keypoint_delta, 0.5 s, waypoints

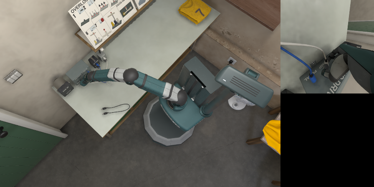R -477 1542 633, -28 65 71, -63 43 -64, 2, tips 17 34 106, 19 57 108, 7 46 62. Base. Camera 1583, -2 95 31, 100 2 0

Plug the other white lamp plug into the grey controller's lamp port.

R497500504495502497501498503t502517491i504482487m500500500 B500500500
